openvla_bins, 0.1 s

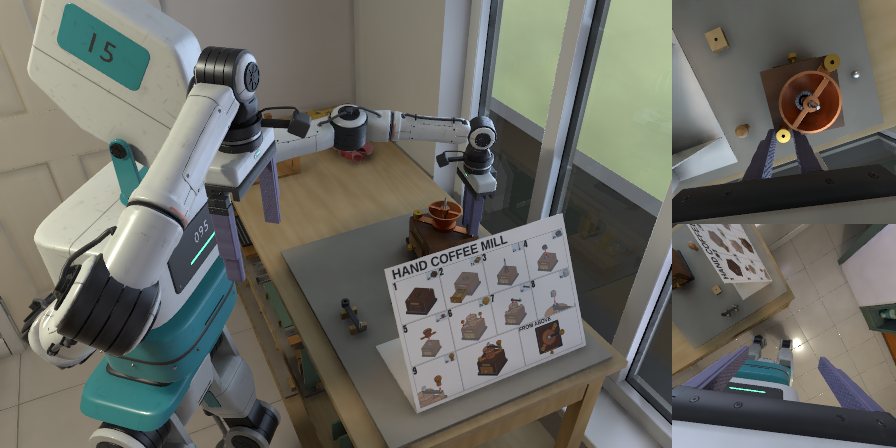R -119 27 840, 4 80 60, -28 58 -76, 128. L 339 3 1440, 5 80 59, -19 -58 80, 30. Base. Camera 1001, -4 -80 -60

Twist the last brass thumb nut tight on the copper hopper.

128 128 128 128 128 128 255 129 128 128 128 122 124 61 128 128 128
